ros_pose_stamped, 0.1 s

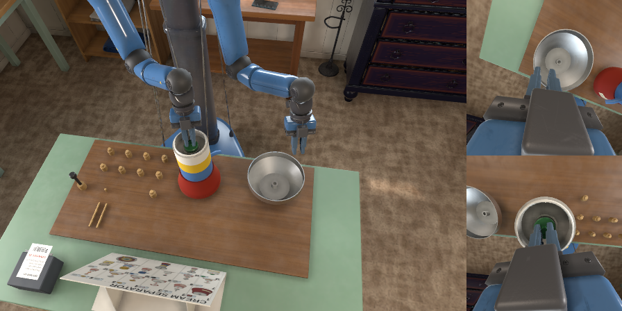R 448 160 277, 29 7 -95, 26 -97 0, 12. L 396 523 232, 34 8 -94, 24 -97 0, 17. Base. Camera 1067 453 1197, -53 -13 -84, -17 98 -4
right_pose: {position: {x: 0.4476, y: 0.1602, z: 0.2773}, orientation: {x: -0.980, y: -0.129, z: -0.151, w: 0.018}}
right_gripper: {position: 0.0124}
left_pose: {position: {x: 0.3956, y: 0.5234, z: 0.2325}, orientation: {x: -0.977, y: -0.121, z: -0.174, w: 0.021}}
left_gripper: {position: 0.0170}
base: {forward: 0.0000, left: 0.0000, turn_left: 0.000}

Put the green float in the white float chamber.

right_pose: {position: {x: 0.4483, y: 0.1599, z: 0.2710}, orientation: {x: -0.980, y: -0.129, z: -0.151, w: 0.018}}
right_gripper: {position: 0.0000}
left_pose: {position: {x: 0.3957, y: 0.5231, z: 0.2326}, orientation: {x: -0.977, y: -0.121, z: -0.174, w: 0.021}}
base: {forward: 0.0001, left: 0.0001, turn_left: 0.000}
